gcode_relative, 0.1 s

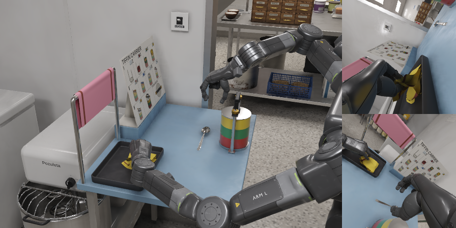R 502 -141 1073, 10 -8 -99, 99 14 9, 45, tips 15 17 124, 24 77 125, 6 77 125, -10 40 66, -21 39 59. L 701 86 883, 65 -38 -66, -18 77 -61, 0, tips 16 -41 124, 25 -51 126, 3 -46 125, -10 -43 56, -22 -42 51. Base. Camera 15 1025 1642, 45 -77 -45, -87 -50 0

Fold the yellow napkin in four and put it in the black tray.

T1 G91 G1 X0.0 Y0.0 Z0.0 A0.0 B0.0 C0.0 S44.9
T2 G91 G1 X-0.4 Y0.5 Z-2.0 A-0.9 B-0.3 C-0.1 S0.0
